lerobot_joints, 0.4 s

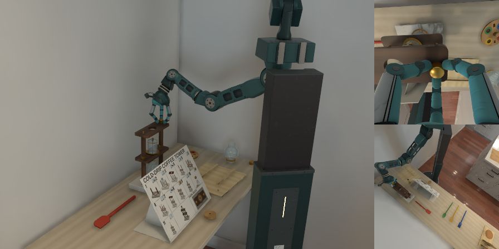R joints -46 54 62 35 -94 126, 437 462 330, 1 0 -100, 34 -94 0, 25, tips 0 -20 150, 18 10 151, -19 11 151. Torso joints 756. Base. Camera -1635 703 1094, 92 -17 -35, -17 -98 3
{"j1.pos": -46.2, "j2.pos": 54.1, "j3.pos": 61.8, "j4.pos": 35.0, "j5.pos": -94.3, "j6.pos": 126.0, "grip.pos": 17, "thumb_x.pos": 0.0, "thumb_y.pos": -19.7, "thumb_z.pos": 150.0, "index_x.pos": 17.9, "index_y.pos": 10.4, "index_z.pos": 150.9, "middle_x.pos": -19.1, "middle_y.pos": 11.0, "middle_z.pos": 151.3, "t1.pos": 755.8, "forward.pos": 0.0, "left.pos": 0.0, "turn_left.pos": 0.0}

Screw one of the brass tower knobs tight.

{"j1.pos": -45.3, "j2.pos": 62.0, "j3.pos": 44.5, "j4.pos": 41.4, "j5.pos": -102.7, "j6.pos": 100.4, "grip.pos": 18, "thumb_x.pos": 0.0, "thumb_y.pos": -22.0, "thumb_z.pos": 152.3, "index_x.pos": 17.8, "index_y.pos": 10.2, "index_z.pos": 151.6, "middle_x.pos": -17.0, "middle_y.pos": 10.0, "middle_z.pos": 152.2, "t1.pos": 755.7, "forward.pos": 0.0, "left.pos": 0.0, "turn_left.pos": 0.0}
